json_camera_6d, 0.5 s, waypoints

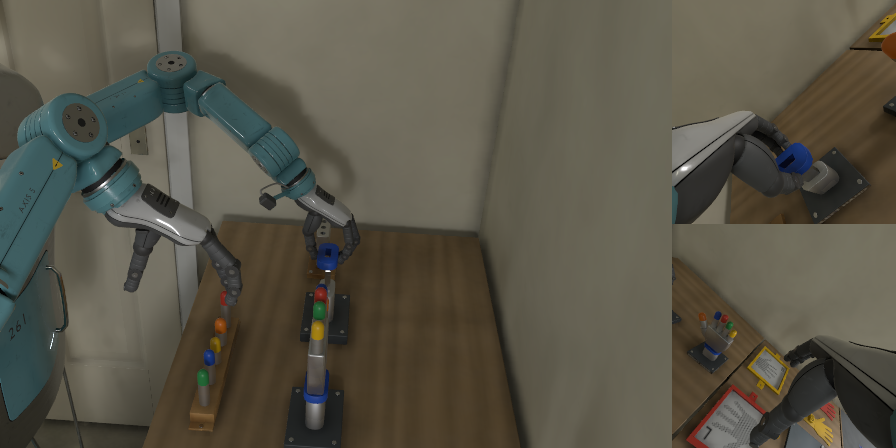R -180 72 864, -4 85 53, 100 6 -2, 96, tips 15 -12 123, 21 106 124, 4 106 125. L -13 56 1372, -5 85 53, -100 -7 2, 32, tips 15 -22 124, 23 -69 125, 6 -69 125. Camera 1735, 4 -85 -53
{"right": {"position": [-0.180, 0.072, 0.864], "rotation": [0.048, -0.526, 0.849, 0.998, 0.063, -0.018], "gripper": 0.096, "thumb": [0.015, -0.012, 0.123], "index": [0.021, 0.106, 0.124], "middle": [0.004, 0.106, 0.125]}, "left": {"position": [-0.013, 0.056, 1.372], "rotation": [-0.055, 0.525, -0.850, -0.997, -0.069, 0.022], "gripper": 0.032, "thumb": [0.015, -0.022, 0.124], "index": [0.023, -0.069, 0.125], "middle": [0.006, -0.069, 0.125]}}

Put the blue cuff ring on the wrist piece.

{"right": {"position": [-0.180, 0.072, 0.864], "rotation": [0.046, -0.526, 0.849, 0.998, 0.062, -0.016], "gripper": 0.096, "thumb": [0.015, -0.012, 0.123], "index": [0.021, 0.106, 0.124], "middle": [0.004, 0.106, 0.125]}, "left": {"position": [-0.012, 0.061, 1.375], "rotation": [-0.052, 0.524, -0.850, -0.998, -0.066, 0.020], "gripper": 0.018, "thumb": [0.017, -0.047, 0.117], "index": [0.023, -0.057, 0.122], "middle": [0.005, -0.057, 0.121]}}
